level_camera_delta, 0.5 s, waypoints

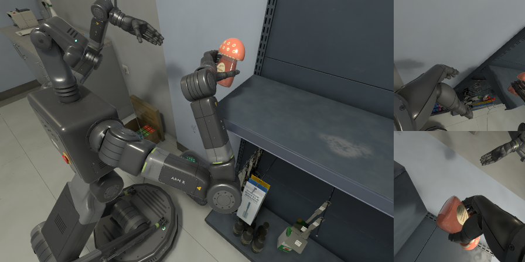R 92 305 608, 81 17 56, -58 6 81, 74, tips 15 5 125, 21 97 125, 4 93 125, -12 92 122, -28 95 107. L -208 290 864, 59 51 -63, -61 -23 -76, 96, tips 15 12 123, 21 -106 124, 4 -106 125, -13 -107 122, -28 -104 102. Camera 1501, -2 70 71, 100 3 0

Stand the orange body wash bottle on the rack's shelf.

R627474383519524468485t501537495i500477501m500489499r500500500l500498501 L501500500500500500500
